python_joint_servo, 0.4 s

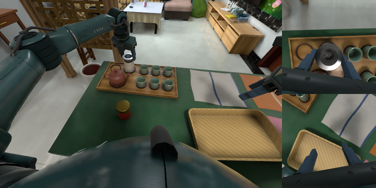R joints 73 80 -60 120 -84 83 -6, 409 -314 169, 24 24 -94, 70 -71 0, 65. L joints 87 21 -84 53 -100 77 18, 664 161 102, 25 -7 -97, -26 -97 0, 63. Torso joints 284. Base. Head 8 50. Camera 106 11 458, 64 9 -76, 14 -99 0
right.servo_j([1.272, 1.404, -1.052, 2.087, -1.468, 1.446, -0.098])
right.gripper.move(0.065)
left.servo_j([1.514, 0.359, -1.472, 0.927, -1.739, 1.349, 0.308])
left.gripper.move(0.063)
torso.move(0.284)
base.move(0.000, 0.000, 0.000)
head.move(0.140, 0.871)

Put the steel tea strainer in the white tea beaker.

left.servo_j([1.490, 0.356, -1.479, 0.924, -1.748, 1.323, 0.310])
left.gripper.move(0.061)
head.move(0.139, 0.868)
